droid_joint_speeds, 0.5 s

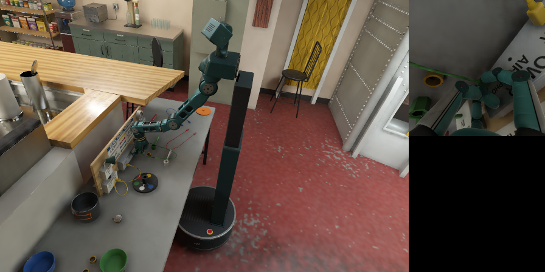R joints -8 29 51 2 -99 7, 532 62 33, 34 0 -94, 94 2 34, 27, tips 0 29 107, 16 9 137, -15 9 137. Torso joints 754. Base. Camera -126 1289 1269, 12 -78 -61, -97 -21 8

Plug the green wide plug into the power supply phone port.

[0.00, -0.05, 0.07, 0.00, -0.02, 0.00, 0.92, 0.000, 0.000, 0.000, 0.000, 0.000, 0.000, 0.000, 0.000, 0.000, 0.000, 0.000, 0.000, 0.000]
